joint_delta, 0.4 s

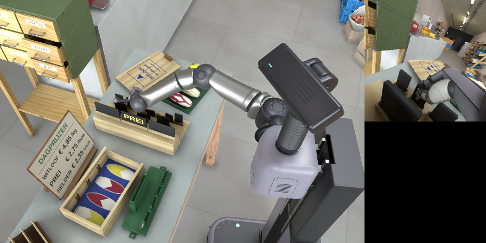R joints 96 38 44 60 59 63 -32, 634 -415 913, 44 -18 -88, -11 -98 14, 0, tips 14 32 104, 18 45 106, 2 43 104, -10 40 103. Torso joints 823. Base. Camera 294 584 2123, 6 -60 -80, -99 -11 0

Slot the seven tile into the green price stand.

R522517515525493521486500t502533481i497477488m501493496r501495498 T498 B500500500
